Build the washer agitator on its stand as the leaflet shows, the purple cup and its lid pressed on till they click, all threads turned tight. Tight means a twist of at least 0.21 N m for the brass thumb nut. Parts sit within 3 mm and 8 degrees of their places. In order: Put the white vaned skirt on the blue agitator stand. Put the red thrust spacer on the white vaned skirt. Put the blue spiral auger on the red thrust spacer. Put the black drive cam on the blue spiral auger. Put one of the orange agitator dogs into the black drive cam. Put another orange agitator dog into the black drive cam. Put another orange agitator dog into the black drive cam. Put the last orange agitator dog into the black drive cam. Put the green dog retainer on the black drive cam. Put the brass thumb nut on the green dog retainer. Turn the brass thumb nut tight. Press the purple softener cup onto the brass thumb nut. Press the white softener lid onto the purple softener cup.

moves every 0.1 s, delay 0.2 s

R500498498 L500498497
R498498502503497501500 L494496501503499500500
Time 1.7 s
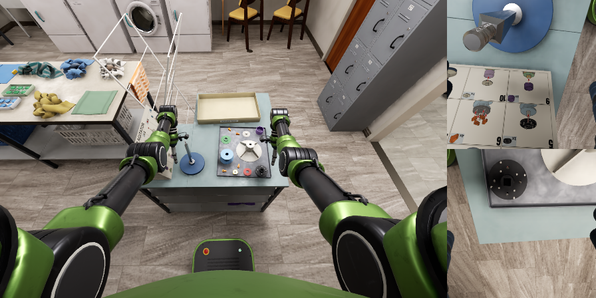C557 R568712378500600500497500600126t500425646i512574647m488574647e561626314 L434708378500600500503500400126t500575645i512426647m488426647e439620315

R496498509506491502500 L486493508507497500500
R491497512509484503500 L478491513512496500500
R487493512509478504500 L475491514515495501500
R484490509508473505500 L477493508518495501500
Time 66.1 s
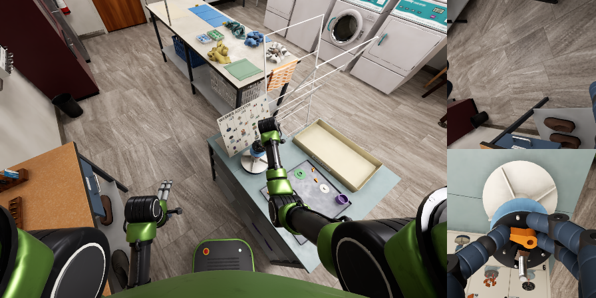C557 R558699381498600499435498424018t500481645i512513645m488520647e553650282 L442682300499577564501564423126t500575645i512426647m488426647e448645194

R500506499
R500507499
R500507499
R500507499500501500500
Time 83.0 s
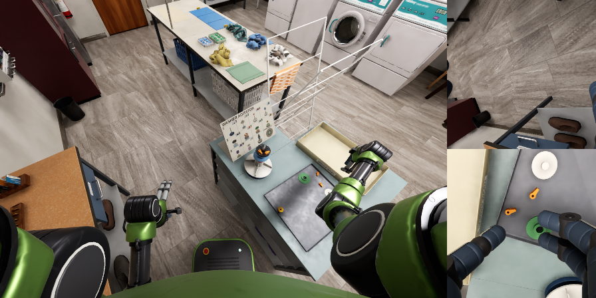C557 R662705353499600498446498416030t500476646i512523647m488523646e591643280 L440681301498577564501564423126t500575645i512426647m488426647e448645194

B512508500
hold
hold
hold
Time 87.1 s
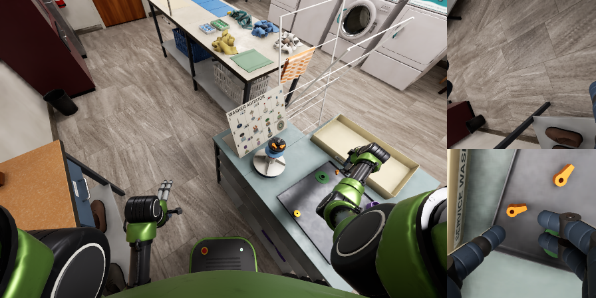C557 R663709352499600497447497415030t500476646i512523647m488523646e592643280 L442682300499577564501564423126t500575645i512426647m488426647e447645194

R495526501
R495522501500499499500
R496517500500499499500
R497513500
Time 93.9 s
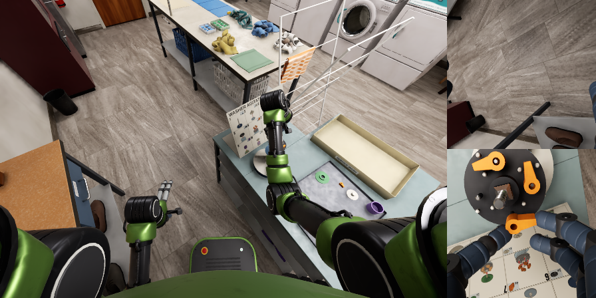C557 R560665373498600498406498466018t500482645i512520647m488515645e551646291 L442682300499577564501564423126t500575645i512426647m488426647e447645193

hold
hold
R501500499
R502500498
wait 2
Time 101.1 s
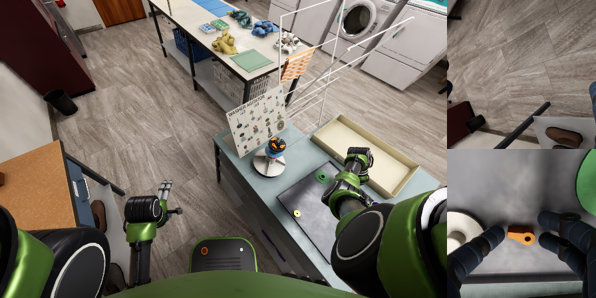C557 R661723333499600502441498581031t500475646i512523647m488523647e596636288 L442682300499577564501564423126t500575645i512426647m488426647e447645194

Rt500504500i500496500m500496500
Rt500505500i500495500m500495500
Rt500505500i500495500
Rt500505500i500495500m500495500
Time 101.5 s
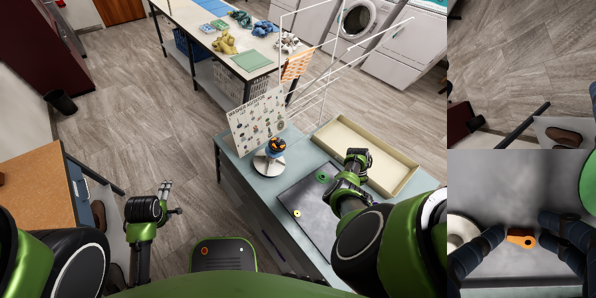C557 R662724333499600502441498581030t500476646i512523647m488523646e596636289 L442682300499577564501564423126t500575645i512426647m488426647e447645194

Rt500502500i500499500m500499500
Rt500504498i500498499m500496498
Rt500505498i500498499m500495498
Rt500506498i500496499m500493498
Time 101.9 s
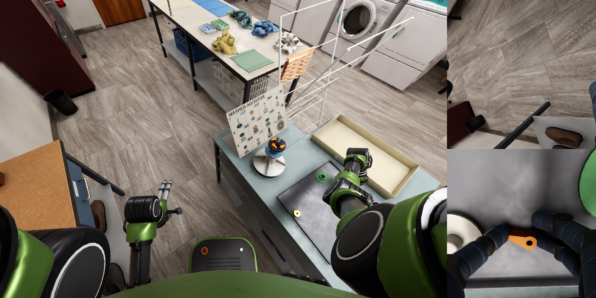C557 R662724334499600502441498581022t500480646i512517647m488520647e596636289 L442682300499577564501564423126t500575645i512426647m488426647e447645194

hold
hold
hold
R497489500500502500500t500504499
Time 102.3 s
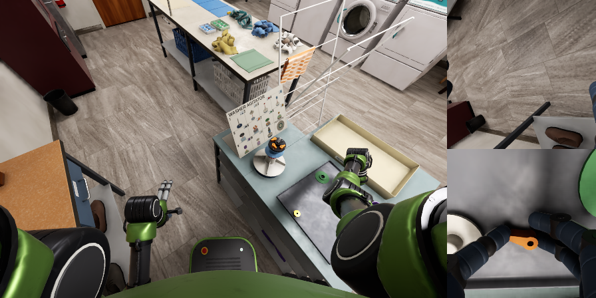C557 R662725333499600502441498581019t500482645i512514646m488520647e596636289 L442682300499577564501564423126t500575645i512426647m488426647e447645194

R494478502500505500500
R483467506500514500500
R471461511501524499500
R459458517507531497500
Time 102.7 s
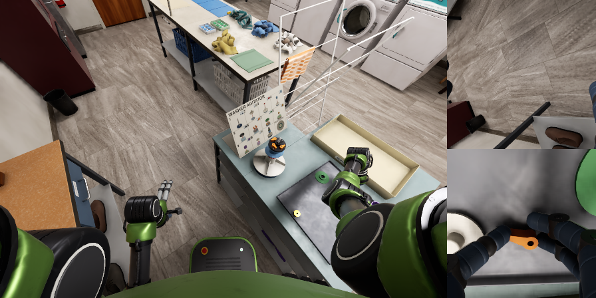C557 R661722334499600502442498582018t500482645i512513645m488520647e595637288 L442682300499577564501564423126t500575645i512426647m488426647e447645194

R451458519514534494500
R448460519525534490500
R448464516533533488500
R452467513537535490500
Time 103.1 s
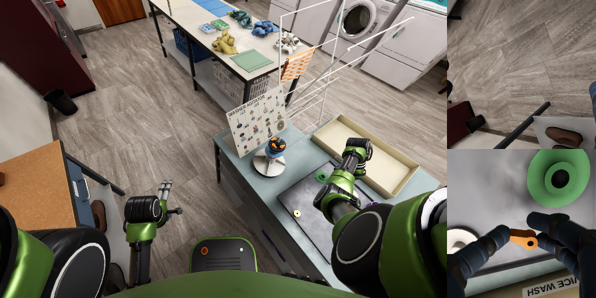C557 R649709339505599510472492596018t500482645i512513645m488520647e585644282 L442682300498577564501564423126t500575645i512426647m488426647e447645194

R455470512537538496500
R460473512535542503500
R463477512532544510500
R466479512527545516500
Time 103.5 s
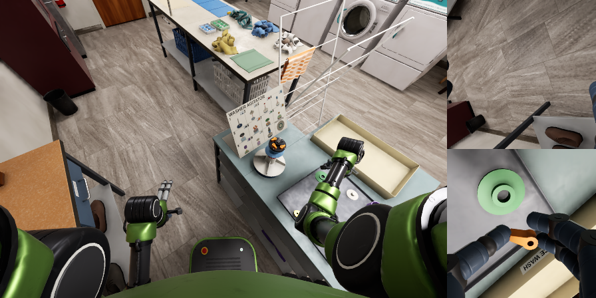C557 R637699345523590537501461592018t500482645i512513645m488520647e574652271 L442682300499577564501564423126t500575645i512426647m488426647e447645194

R468480512523545521500
R469480512519545525500
R469480512515545528500
R469480513511544532500
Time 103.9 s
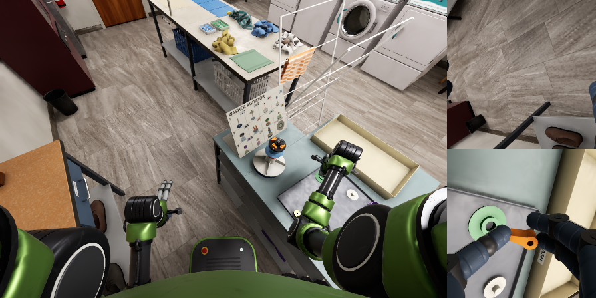C557 R626692349534579550547439564018t500482645i512513645m488520647e567655263 L442682300499577564501564423126t500575645i512426647m488426647e447645194

R468478514506543534500
R465476516501542536500
R461474518495540537500
R454471522488539536500
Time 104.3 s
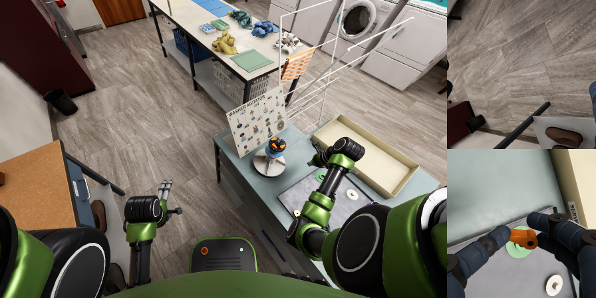C557 R616686354532583545586454523018t500482645i512513645m488520647e567655263 L442682300499577564501564423126t500575645i512426647m488426647e447645194

R448468525481538533500
R441465528476536525500
R438464529474534518500
R436466528479535511500
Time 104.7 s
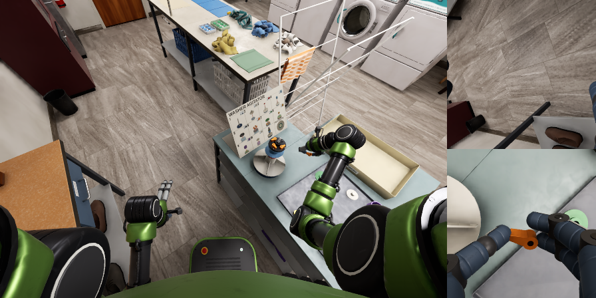C557 R602678360513596526598491484018t500482645i512513645m488520647e571652273 L442682300499577564501564423126t500575645i512426647m488426647e447645194

R438470526487536506500
R446478521495530503500
R458487516499522501500
R474494509
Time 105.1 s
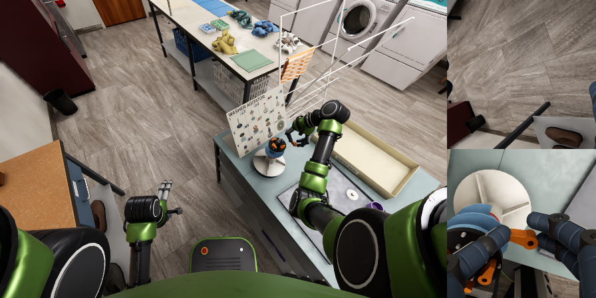C557 R581667369502600498584497446018t500482645i512513645m488520647e568647286 L442682300499577564501564423126t500575645i512426647m488426647e447645193

R487498505
hold
hold
hold
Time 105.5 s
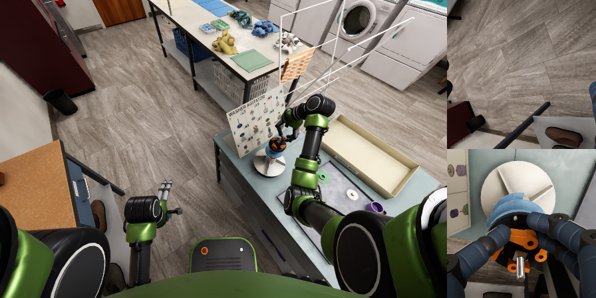C557 R573665373502600498576497435018t500482645i512513645m488520647e566647288 L442682300499577564501564423126t500575645i512426647m488426647e448645194

hold
hold
Rm500492498
R500499498
R500500498
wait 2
R500499499
R500499499500501500500
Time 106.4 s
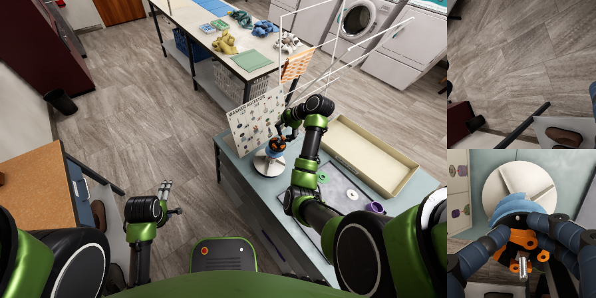C557 R572665373501600498575498434018t500482645i512513645m488520647e566647287 L442682300499577564501564423126t500575645i512426647m488426647e447645194

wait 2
R500500499500500500500
R500502500500499500500
R500504500
R500506500
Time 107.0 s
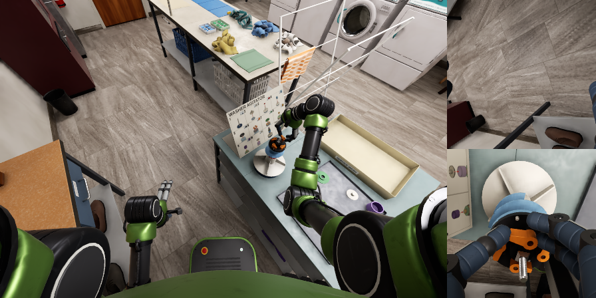C557 R572665373501600498575498434018t500482645i512513645m488520647e566647287 L442682300499577564501564423126t500575645i512426647m488426647e447645194

R500506499
R500507499
R500506498
R500507498
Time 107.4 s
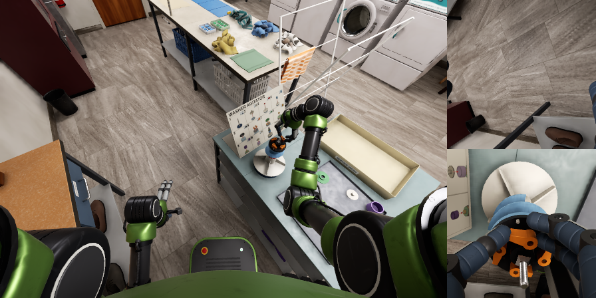C557 R573667373501600498575498434018t500482645i512513645m488520647e566647287 L442682300499577564501564423126t500575645i512426647m488426647e447645194

R500505499t500502500m500496499
R500503499t500501500m500499500
Rt500499500i500502500m500502500
Rt500497500i500503500m500503500
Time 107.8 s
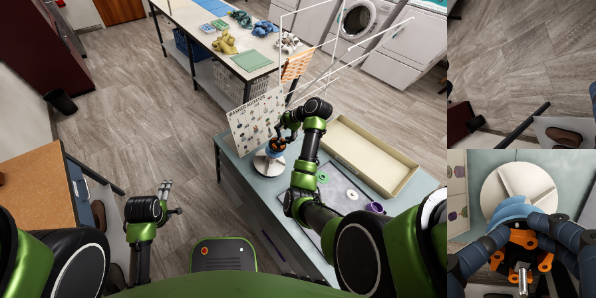C557 R573669373501600498576497435019t500481646i512513645m488520647e566648286 L442682300499577564501564423126t500575645i512426647m488426647e447645194

Rt500496500i500504500m500503500
hold
Ri500505501m500500499
Ri500505501
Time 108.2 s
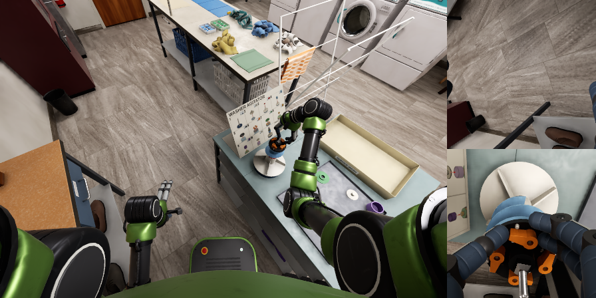C557 R573669373501600498576497434024t500478646i512516645m488523647e566648286 L442682300499577564501564423126t500575645i512426647m488426647e447645194

R499498499m500499500
R499496499
R499494499
R500493499i500501500
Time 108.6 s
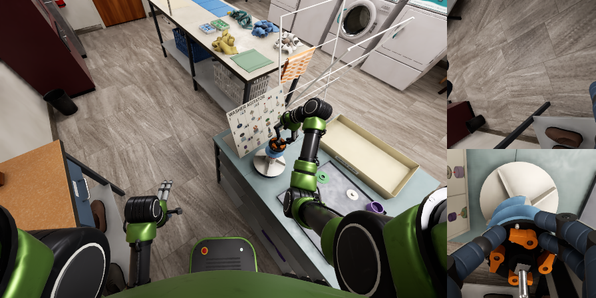C557 R573669373501600498576498434028t500477646i512521646m488523646e565648286 L442682300499577564501564423126t500575645i512426647m488426647e447645194

R500492499
R500493499
hold
hold
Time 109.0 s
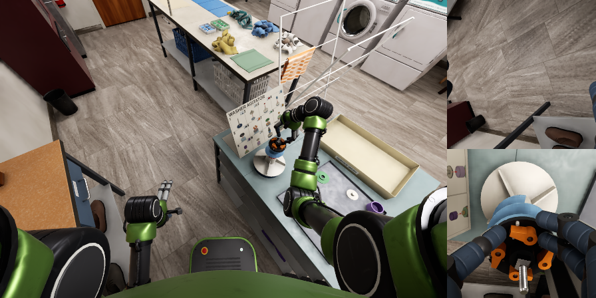C557 R573667373501600498576498434029t500477646i512522646m488523647e566647287 L442682300499577564501564423126t500575645i512426647m488426647e447645194

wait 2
Rt500498500i500502501m500502500
Rt500487504i500513504m500513503
Rt500471504i500527504m500531504
Rt500460501i500543501m500539501
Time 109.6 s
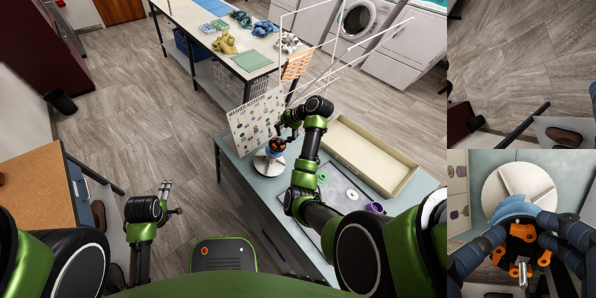C557 R573666373501600498576498434029t500476646i512522646m488523647e566647287 L442682300499577564501564423126t500575645i512426647m488426647e447645194

Rt500463497i500540497m500536497
Rt500476496m500525495
Rt500486497
hold
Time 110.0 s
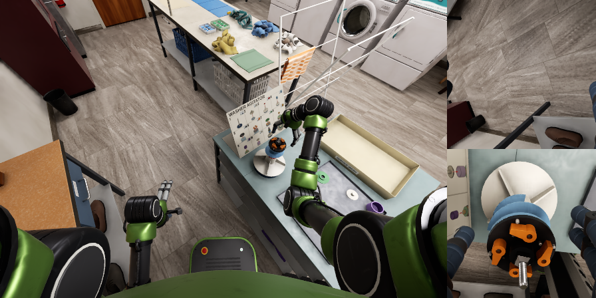C557 R573666373501600498576498434105t500439649i512562650m488560650e566647287 L442682300499577564501564423126t500575645i512426647m488426647e447645194

Rt500497499i500502499
R501495498i500501499m500501500
R503487497500501500500
R512485494500503500500t500507500i500493500m500492500
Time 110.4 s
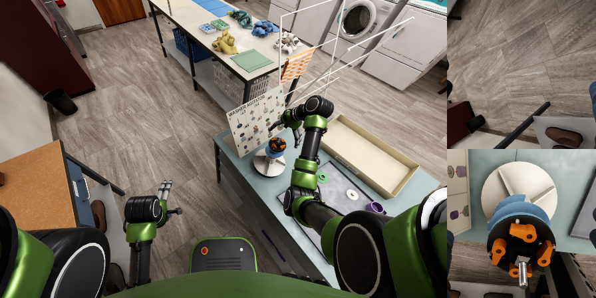C557 R573666373501600498576497435126t500425646i512573647m488573646e566647287 L442682300499577564501564423126t500575645i512426647m488426647e447645194

R526493489501507500500t500512500i500488500m500488500
R542506483501512500500t500511500i500488500m500488500
R557521477500517500500t500510500i500489500m500489500
R565532473500521500500t500511500i500489500m500489500
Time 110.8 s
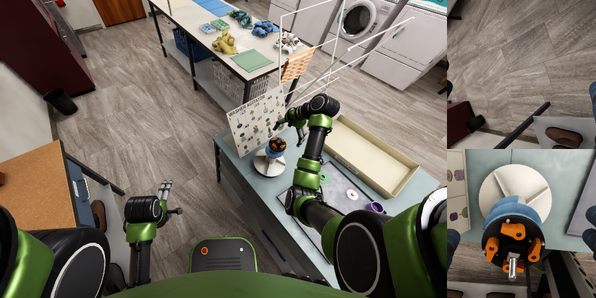C557 R577663371501600498573498431114t500434646i512564647m488564647e567647287 L442682300499577564501564423126t500575645i512426647m488426647e448645193

R569539471500525500500t500511500i500489500m500489500
R569544471501528500500t500510500i500489500m500489500
R569546471501529500500t500510499i500489497m500489496
R568548472501530499500t500510496i500489493m500488493
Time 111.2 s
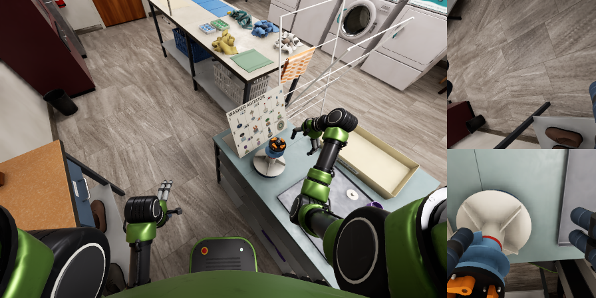C557 R597673364500600498555498417088t500446646i512552647m488551647e571650280 L442682300499577564501564423126t500575645i512426647m488426647e447645194

R566550472501530499500t500511491i500488487m500487487
R565553473501529499500t500513484i500488486m500488487
R563555474501528499500t500512487i500489490m500489490
R558557475501526499500t500511492i500490496m500491496
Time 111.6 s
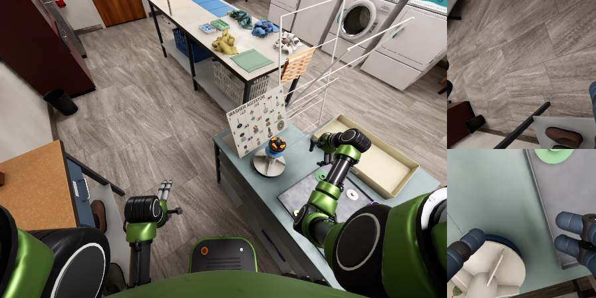C557 R619688355499600499526499403059t500459640i512536638m488535637e574652272 L442682300499577564501564423126t500575645i512426647m488426647e447645194

R551557478501523499500t500504497i500497499m500497499
R541553482501518499500t500504499i500496500m500497500
R528545487500512499500i500499499
R516533492500507498500t500504499i500497499m500497499
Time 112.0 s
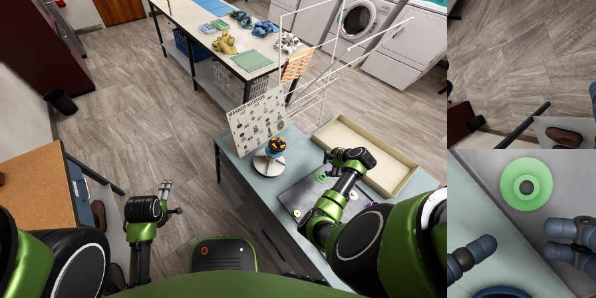C557 R637706348499600500498500400039t500471629i512526631m488526631e577652268 L442682300499577564501564423126t500575645i512426647m488426647e447645194

R507519497t500501500i500499500m500499500
Rt500502499i500498499m500498499
R500502499t500500501i500500501m500499500
Rt500501500m500501500
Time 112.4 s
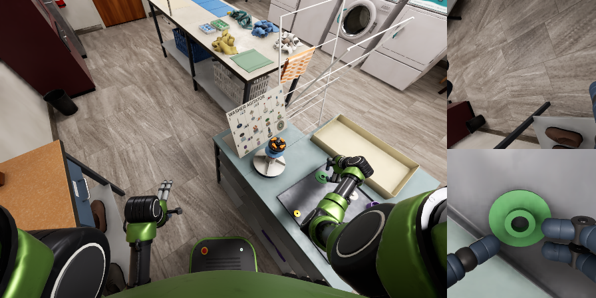C557 R642717346500600500490500401034t500473629i512524630m488524630e579651268 L442682300499577564501564423126t500575645i512426647m488426647e447645194

Rt500501501
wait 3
R499499500
hold
hold
R497506501500505500500
R495514501500509500500
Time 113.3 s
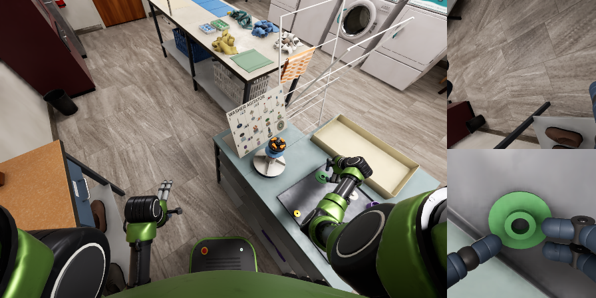C557 R642718346500600500490500401033t500475630i512525631m488525630e579652268 L442682300499577564501564423126t500575645i512426647m488426647e447645194

R494520501500509500500
R494521500
R496518500
R497514499
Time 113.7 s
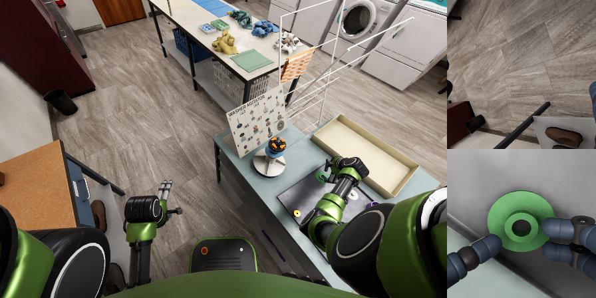C557 R642721346500600500483500401033t500475630i512525631m488525630e578652269 L442682300499577564501564423126t500575645i512426647m488426647e447645194

R498509499
hold
hold
Rt500504500i500495500m500496501
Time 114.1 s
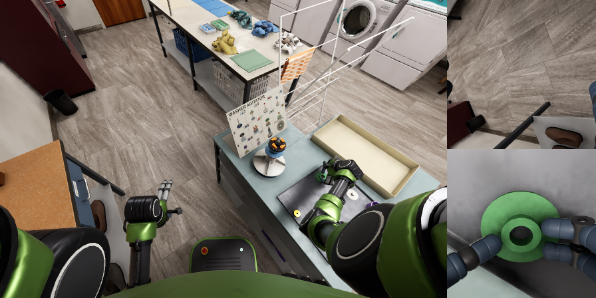C557 R640727346500600500481500402033t500475630i512525631m488525630e578652269 L442682300499577564501564423126t500575645i512426647m488426647e447645194

Rt500505500
Rt500505500i500494500m500495500
Rt500501500i500499500m500495500
Rm500495499
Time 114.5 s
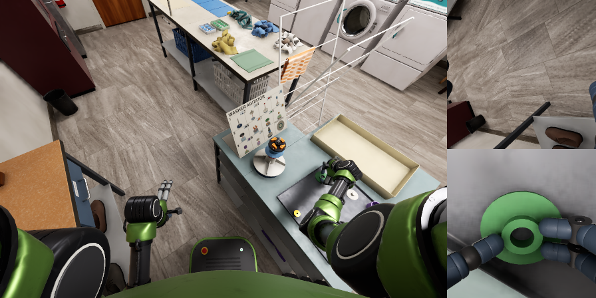C557 R640727346500600500481500402028t500477630i512522631m488523631e578652269 L442682300499577564501564423126t500575645i512426647m488426647e447645194

Rt500501499i500498499m500499500
Rt500505498i500496498m500499499
R500499500
Rm500498498
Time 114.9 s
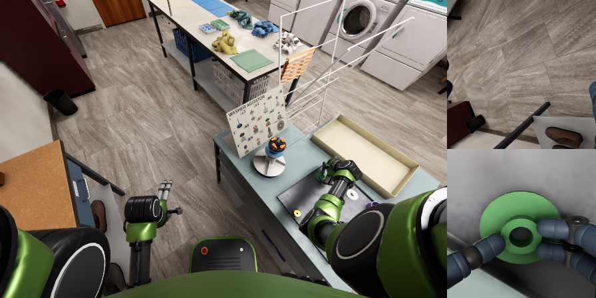C557 R640727346500600500481500402025t500478630i512521631m488519631e578652269 L442682300499577564501564423126t500575645i512426647m488426647e447645194

hold
R500499499t500504498i500495498m500497498
R499498499m500497499
hold
R499497499
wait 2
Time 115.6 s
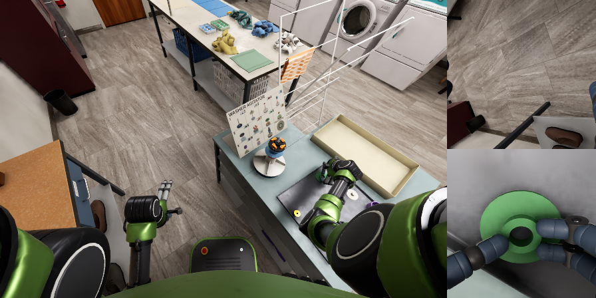C557 R640726346500600500481500402022t500480629i512520631m488519630e578652269 L442682300499577564501564423126t500575645i512426647m488426647e447645194

hold
hold
R499488500
R498477500500498500500
R495461501500496500500 L499500499
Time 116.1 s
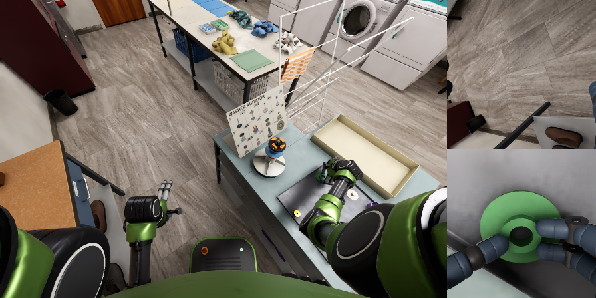C557 R640726346500600500481500402022t500480629i512520631m488519630e578652269 L442682300499577564501564423126t500575645i512426647m488426647e447645194

R490450502500492500500
R480438504500488500500
R470430507500485500500
R459426510500482501500t500505498
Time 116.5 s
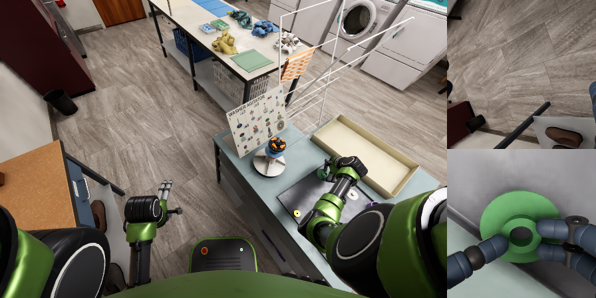C557 R639717347500600500485500401022t500480629i512520631m488519630e577652268 L442682300499577564501564423126t500575645i512426647m488426647e447645194

R451426512500479501500i500494498m500496499
R444430513500477501500t500506497
R440433514499476501500
R436437515499476501500i500494497m500496498
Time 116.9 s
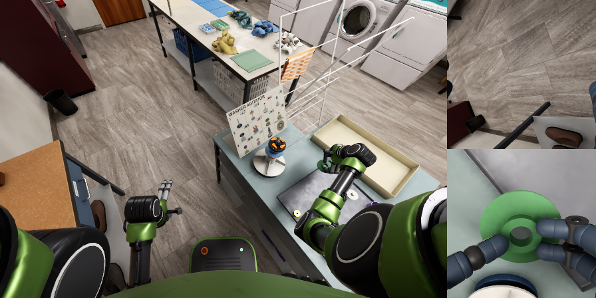C557 R629695350500600500503500400022t500480629i512520631m488519630e574653267 L442682300498577564501564423126t500575645i512426647m488426647e447645194

R433440516499476501500
R431443517500476501500
R428446518500476501500
R425451519500477501500
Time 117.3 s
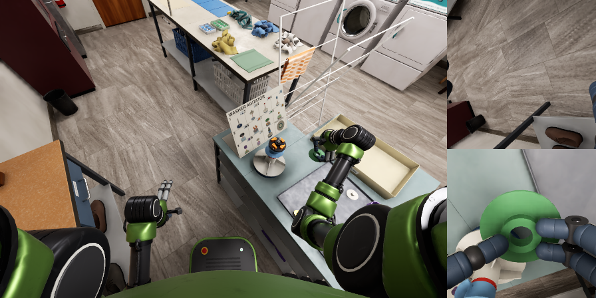C557 R610675354500600500528500404022t500480629i512520631m488519631e572653271 L442682300499577564501564423126t500575645i512426647m488426647e447645194

R423456520500479501500
R424465519500481501500
R429476518500484501500
R444492513500489501500
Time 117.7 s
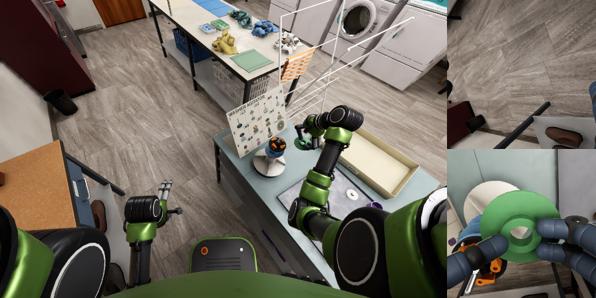C557 R587659360500600500551500414022t500480629i512520631m488519631e569650279 L442682300499577564501564423126t500575645i512426647m488426647e447645194

R461505509500493500500
R478509504
R490507501
R497503500500499501500
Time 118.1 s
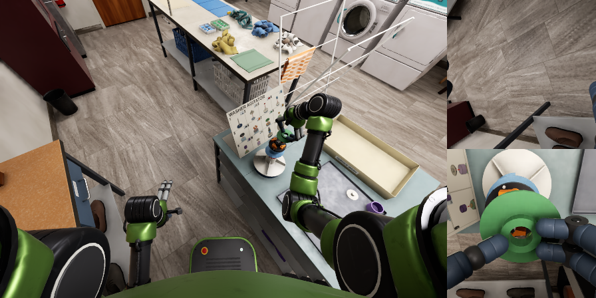C557 R568654365500600500563500422022t500480629i512520631m488519631e564649283 L442682300499577564501564423126t500575645i512426647m488426647e448645193

hold
hold
hold
R500502498500500501500
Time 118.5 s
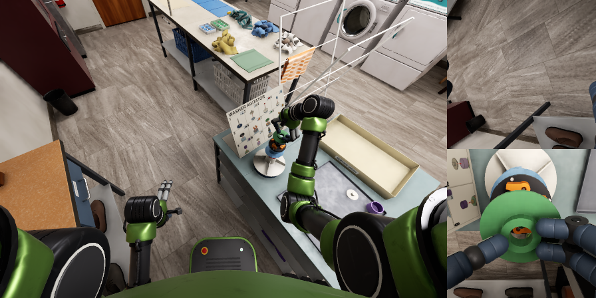C557 R566657366500600499564500423022t500480629i512520631m488519631e563649283 L442682300499577564501564423126t500575645i512426647m488426647e447645194

R500506498500500502500
R500515498
R500522498
R500524499500500501500
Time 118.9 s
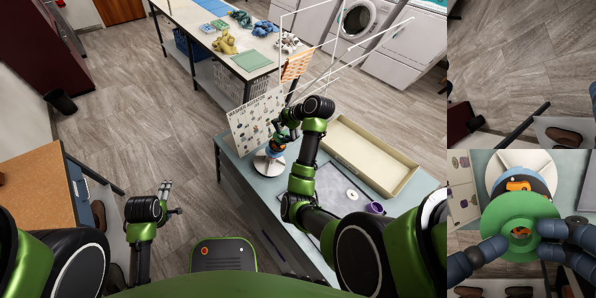C557 R566658366498600499564500423022t500480629i512520631m488519631e563650282 L442682300499577564501564423126t500575645i512426647m488426647e447645194

R500523499
R500518499
R500514499t500505498i500496498m500497499
R500509499t500502499i500498499m500499499
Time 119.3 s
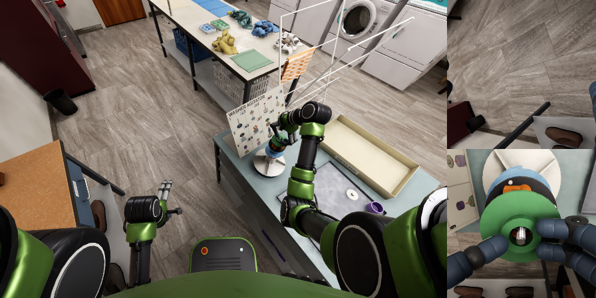C557 R566665366497600499564501423022t500480629i512520631m488519631e562651279 L442682300499577564501564423126t500575645i512426647m488426647e447645194

Rt500499500i500501500m500501500
Rt500498500i500502500m500502500
Rt500496500i500504500m500504500
Rt500495500i500505500m500505500
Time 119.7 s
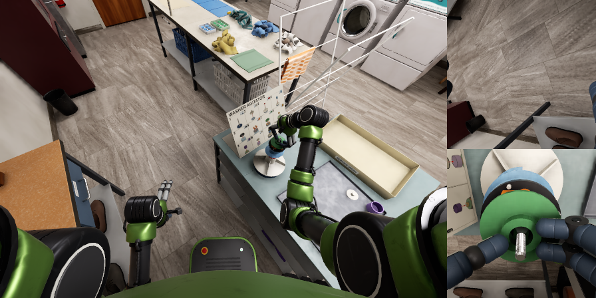C557 R566668366497600499564501423023t500480629i512520631m488519630e562651278 L442682300499577564501564423126t500575645i512426647m488426647e447645194

Rt500494501m500505500
Rm500503500
hold
R499495498
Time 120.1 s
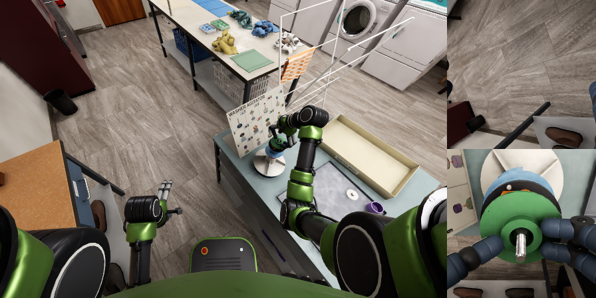C557 R566668366497600499564501423032t500476629i512525631m488524631e562652278 L442682300499577564501564423126t500575645i512426647m488426647e447645194

R499491498
R500485499
R500482499
R500485499
